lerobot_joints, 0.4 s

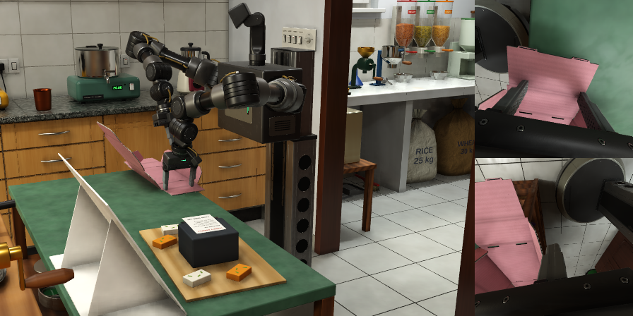R joints 119 36 -118 142 -45 5 94, 347 -147 81, -6 34 -94, -99 -16 0, 0. L joints 105 36 -115 117 -57 7 78, 470 186 17, 0 -24 -97, 100 -2 0, 84. Torso joints 613. Base. Camera 1227 1936 618, -47 -84 -26, -87 49 0
{"right_j1.pos": 118.6, "right_j2.pos": 36.3, "right_j3.pos": -118.4, "right_j4.pos": 142.0, "right_j5.pos": -45.4, "right_j6.pos": 5.1, "right_j7.pos": 94.3, "right_grip.pos": 0, "left_j1.pos": 104.7, "left_j2.pos": 36.3, "left_j3.pos": -114.6, "left_j4.pos": 116.7, "left_j5.pos": -56.9, "left_j6.pos": 6.6, "left_j7.pos": 78.4, "left_grip.pos": 77, "t1.pos": 613.5, "forward.pos": 0.0, "left.pos": 0.0, "turn_left.pos": 0.0}

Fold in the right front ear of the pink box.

{"right_j1.pos": 124.2, "right_j2.pos": 29.1, "right_j3.pos": -138.3, "right_j4.pos": 142.8, "right_j5.pos": -28.8, "right_j6.pos": -2.0, "right_j7.pos": 88.6, "right_grip.pos": 0, "left_j1.pos": 103.9, "left_j2.pos": 35.9, "left_j3.pos": -114.9, "left_j4.pos": 116.1, "left_j5.pos": -56.6, "left_j6.pos": 5.9, "left_j7.pos": 78.5, "left_grip.pos": 77, "t1.pos": 611.9, "forward.pos": 0.0, "left.pos": 0.0, "turn_left.pos": 0.0}
